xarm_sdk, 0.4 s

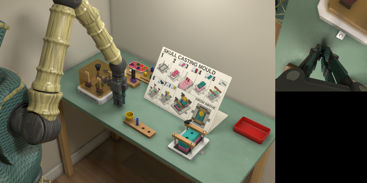R 593 -266 38, 0 0 -100, 100 -2 0, 13. Base. Camera -669 -1052 1230, 70 38 -60, 47 -88 0
arm.set_servo_cartesian([593.2, -266.1, 37.7, 179.8, -0.1, 88.9])
arm.set_gripper_position(99)
base.move(0.0, 0.0, 0.0)

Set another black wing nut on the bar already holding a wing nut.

arm.set_servo_cartesian([587.2, -323.3, 81.3, 179.7, -0.2, 99.0])
arm.set_gripper_position(0)
